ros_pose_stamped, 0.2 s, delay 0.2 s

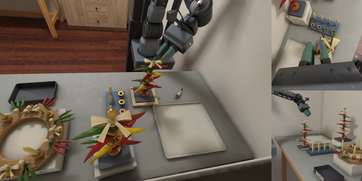R 482 -73 1116, 36 -61 -71, -86 -51 -1, 17. Base. Camera 854 -262 1392, -59 18 -78, 13 98 13
pose: {position: {x: 0.4818, y: -0.0730, z: 1.1157}, orientation: {x: 0.801, y: -0.460, z: 0.333, w: 0.188}}
gripper: {position: 0.0168}
base: {forward: 0.0000, left: 0.0000, turn_left: 0.000}

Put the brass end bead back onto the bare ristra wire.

pose: {position: {x: 0.4756, y: -0.0762, z: 1.1147}, orientation: {x: 0.801, y: -0.460, z: 0.333, w: 0.188}}
gripper: {position: 0.0076}
